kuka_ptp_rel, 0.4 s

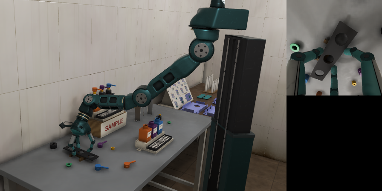R joints 22 40 45 39 -72 104, 595 -139 31, 0 0 -100, -70 -72 0, 62, tips 0 -42 152, 33 19 152, -33 19 152. Torso joints 778. Base. Camera 585 1198 702, -20 -94 -28, -98 19 6

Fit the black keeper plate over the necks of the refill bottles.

PTP_REL {A1 3.27, A2 -14.50, A3 33.73, A4 -3.59, A5 -12.14, A6 15.83}
GRIP(47.3)
SET_index({index_x 0.6, index_y -1.8, index_z -0.2})
SET_middle({middle_x -0.7, middle_y -0.9, middle_z -0.5})
